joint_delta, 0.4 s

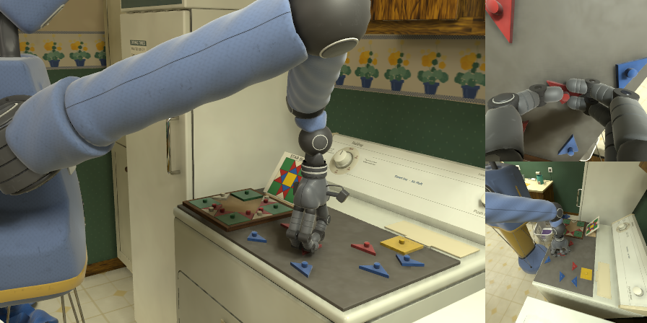R joints 121 33 -125 117 -64 15 -46, 685 -171 22, 0 0 -100, -82 -57 0, 5, tips 0 -16 158, 15 9 159, -15 13 160. Torso joints 647. Base. Camera 153 -1168 523, 33 91 -25, 94 -33 1

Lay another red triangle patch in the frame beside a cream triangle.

R512495526499474522488495t500502499i500499500m500496499 B500500500
